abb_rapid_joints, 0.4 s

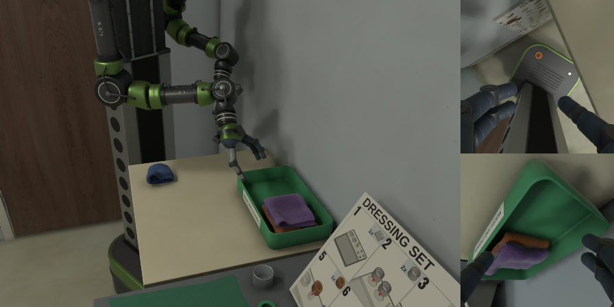R joints -37 -6 103 -43 -85 -51, 486 -35 940, 53 23 -82, -20 97 14, 99, tips 0 -59 146, 12 58 147, -12 58 147. L joints 1 -51 133 39 -69 103, 172 158 936, -1 0 -100, 42 -91 0, 46, tips 0 32 146, 12 -31 146, -12 -31 147. Torso joints 767. Base. Camera 1097 -832 1564, -57 65 -50, 74 67 2
T_ROB_R: MoveAbsJ [-36.6,-6.2,102.5,-43.0,-85.5,-51.2], vmax, fine, tool0;
T_ROB_R: g_MoveTo 99.3;
T_ROB_R: Set_thumb [0.0,-58.8,145.9];
T_ROB_R: Set_index [11.5,57.8,147.0];
T_ROB_R: Set_middle [-11.5,57.6,147.0];
T_ROB_L: MoveAbsJ [1.3,-51.5,133.3,39.2,-68.9,103.3], vmax, fine, tool0;
T_ROB_L: g_MoveTo 46.3;
T_ROB_L: Set_thumb [0.0,32.4,145.6];
T_ROB_L: Set_index [11.5,-31.1,146.5];
T_ROB_L: Set_middle [-11.5,-30.9,146.7];
Set_torso [767.1];
Set_base [0.0,0.0,0.0];

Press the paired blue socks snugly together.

T_ROB_R: MoveAbsJ [-32.1,-17.8,113.5,-21.4,-88.1,-18.0], vmax, fine, tool0;
T_ROB_R: g_MoveTo 99.7;
T_ROB_R: Set_thumb [0.0,-59.1,145.8];
T_ROB_R: Set_index [11.5,58.2,147.0];
T_ROB_R: Set_middle [-11.5,58.0,147.0];
T_ROB_L: g_MoveTo 46.6;
T_ROB_L: Set_index [11.5,-31.2,146.4];
T_ROB_L: Set_middle [-11.5,-31.4,146.6];
Set_base [0.1,0.2,0.0];
